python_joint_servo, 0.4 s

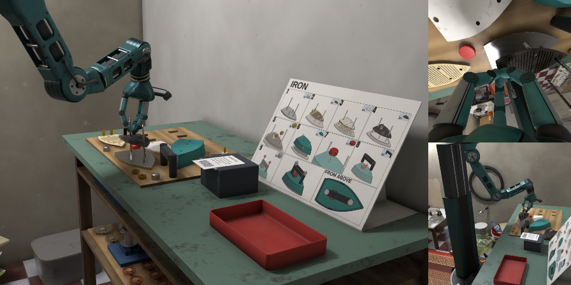R joints -38 21 92 14 -92 162, 382 268 92, -22 -19 -96, -45 -85 27, 0, tips 0 -6 151, 7 4 152, -6 3 151. Torso joints 731. Base. Camera 238 -1181 440, 26 93 -26, 96 -27 1
arm.servo_j([-0.663, 0.361, 1.614, 0.246, -1.610, 2.832])
arm.gripper.move(0.000)
arm.move_thumb(0.000, -0.006, 0.151)
arm.move_index(0.007, 0.004, 0.152)
arm.move_middle(-0.006, 0.003, 0.151)
torso.move(0.731)
base.move(0.000, 0.000, 0.000)

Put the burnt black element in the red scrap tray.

arm.servo_j([-0.667, 0.441, 1.761, 0.246, -1.834, 2.888])
arm.gripper.move(0.039)
arm.move_thumb(0.000, 0.020, 0.132)
arm.move_index(-0.027, -0.016, 0.119)
arm.move_middle(0.027, -0.016, 0.119)
